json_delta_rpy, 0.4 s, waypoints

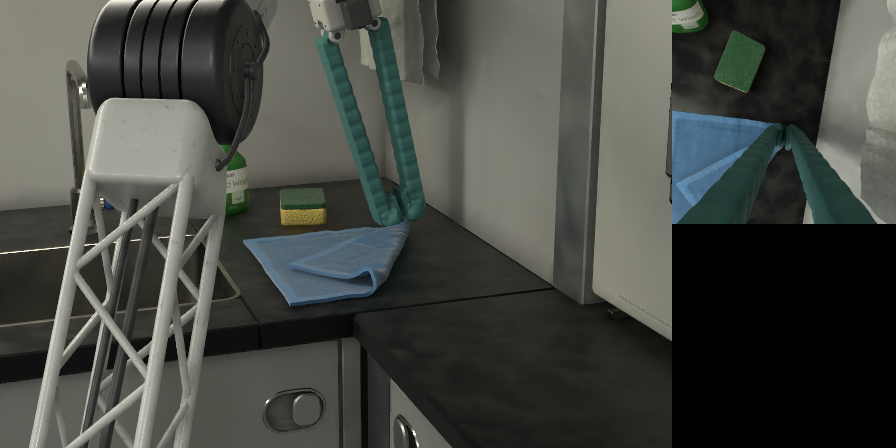R 991 -162 1125, 13 -23 -97, 46 -85 26, 3. Camera -492 -319 1527, 95 16 -28, 16 -99 -2

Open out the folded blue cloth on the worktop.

{"arm": {"position": {"x": 0.9, "y": -2.4, "z": -1.5}, "rotation": {"roll": 0.3, "pitch": 0.5, "yaw": 0.0}, "grip": 0.07}}
